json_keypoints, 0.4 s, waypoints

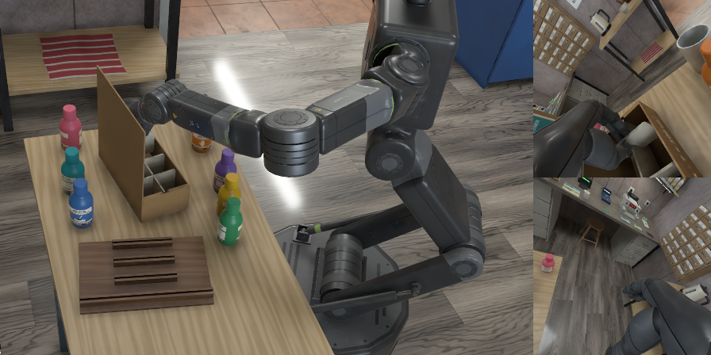R 517 -31 382, 0 0 -100, 100 0 0, 96, tips 15 -12 123, 21 106 124, 4 106 125, -13 107 122, -28 104 102. L 555 257 82, 19 4 -98, -62 78 -9, 3, tips 14 -36 124, 23 -55 125, 6 -54 125, -10 -43 56, -22 -42 50. Base. Camera 238 1414 1117, 1 -73 -68, -98 -14 14
{"right": {"points": [517.5, -30.4, 501.8, 459.2, -30.9, 381.9, 575.2, -31.0, 381.7], "thumb": [14.9, -12.0, 123.1], "index": [21.1, 105.6, 124.2], "middle": [3.9, 106.3, 125.3], "ring": [-12.5, 106.7, 121.6], "little": [-28.2, 104.4, 102.2]}, "left": {"points": [531.8, 251.4, 199.2, 547.3, 265.7, 80.5, 561.8, 247.5, 82.5], "thumb": [14.2, -36.1, 124.1], "index": [23.1, -54.6, 125.0], "middle": [6.5, -54.4, 125.2], "ring": [-9.9, -42.6, 55.8], "little": [-21.8, -42.1, 50.4]}, "base": [0.0, 0.0, 0.000]}

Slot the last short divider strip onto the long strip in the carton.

{"right": {"points": [517.4, -30.5, 501.9, 459.1, -31.0, 382.0, 575.1, -31.1, 381.8]}, "left": {"points": [515.0, 235.8, 200.5, 526.8, 254.2, 81.4, 548.2, 228.5, 84.3], "thumb": [15.1, -32.5, 124.1], "index": [23.1, -60.6, 125.0], "middle": [6.4, -61.0, 125.2], "ring": [-9.8, -40.5, 63.4], "little": [-21.4, -39.7, 56.3]}, "base": [0.1, 0.2, 0.000]}
